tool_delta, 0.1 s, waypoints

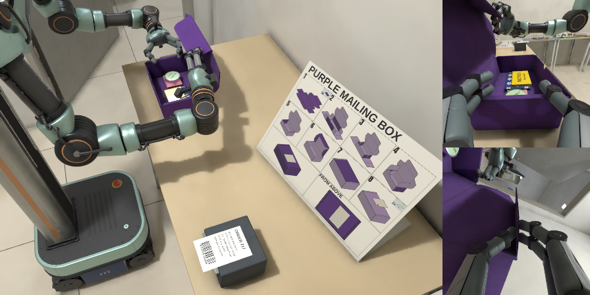R -73 615 886, -12 -12 99, -43 -89 -16, 0, tips 0 -6 145, 12 10 147, -12 8 147. L -198 734 1053, 35 10 -93, -93 11 -34, 73, tips 0 46 146, 12 -44 147, -12 -44 146. Base. Camera 1623, -1 76 65, 100 1 0

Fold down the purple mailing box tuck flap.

R499505499506500521500t500513493i500484493m500488495 L490503503501500500499t500501500i500500500m500502500 B499500500
